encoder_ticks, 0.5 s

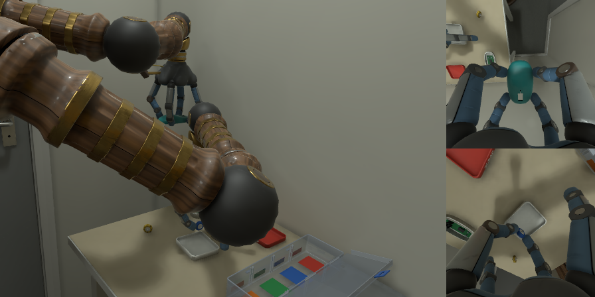R joints 33 58 -91 102 58 -95 -110, 615 -42 872, 1 1 -100, -100 3 -1, 19, tips 0 -20 178, 119 0 176, 0 19 178, -119 0 177. L joints -45 82 85 100 -83 -96 -97, 706 267 1079, 0 0 -100, -73 68 0, 73, tips 0 46 178, 47 -2 178, 0 -46 179, -46 -1 179. Torso joints 402. Camera 130 -756 1366, 58 75 -31, 81 -59 7
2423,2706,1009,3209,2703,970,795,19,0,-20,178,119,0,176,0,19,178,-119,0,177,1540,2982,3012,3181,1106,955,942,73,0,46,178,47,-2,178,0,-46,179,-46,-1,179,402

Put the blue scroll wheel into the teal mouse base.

2259,2750,1078,3041,2687,1025,761,4,0,-11,174,116,0,177,0,4,170,-129,0,171,1540,2982,3012,3182,1106,955,941,58,-1,35,174,32,2,173,-5,-29,173,-30,-7,173,402
